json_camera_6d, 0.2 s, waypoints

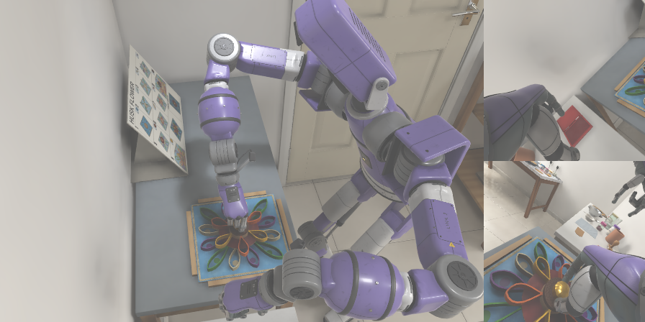R -8 179 1248, 0 68 73, 25 71 -66, 15, tips 14 26 124, 15 67 125, 6 45 63, -10 42 56. L 2 315 914, 0 68 73, 100 5 -6, 41, tips 15 -8 124, 15 -85 125, 6 -43 74, -10 -41 66. Base. Camera 1106, -1 -68 -74
{"right": {"position": [-0.008, 0.179, 1.248], "rotation": [0.968, -0.186, 0.167, 0.250, 0.711, -0.657], "gripper": 0.015, "thumb": [0.014, 0.026, 0.124], "index": [0.015, 0.067, 0.125], "middle": [0.006, 0.045, 0.063], "ring": [-0.010, 0.042, 0.056]}, "left": {"position": [0.002, 0.315, 0.914], "rotation": [0.078, -0.729, 0.680, 0.997, 0.055, -0.056], "gripper": 0.041, "thumb": [0.015, -0.008, 0.124], "index": [0.015, -0.085, 0.125], "middle": [0.006, -0.043, 0.074], "ring": [-0.010, -0.041, 0.066]}, "base": [0.000, 0.000, 0.000]}

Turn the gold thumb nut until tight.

{"right": {"position": [-0.009, 0.179, 1.247], "rotation": [0.966, -0.192, 0.173, 0.259, 0.709, -0.656], "gripper": 0.013, "thumb": [0.013, 0.026, 0.124], "index": [0.015, 0.068, 0.125], "middle": [0.006, 0.045, 0.063], "ring": [-0.010, 0.042, 0.057]}, "left": {"position": [0.002, 0.315, 0.914], "rotation": [0.078, -0.729, 0.680, 0.997, 0.055, -0.056], "gripper": 0.041, "thumb": [0.015, -0.009, 0.124], "index": [0.015, -0.085, 0.125], "middle": [0.006, -0.043, 0.075], "ring": [-0.010, -0.040, 0.065]}, "base": [0.000, 0.000, 0.000]}
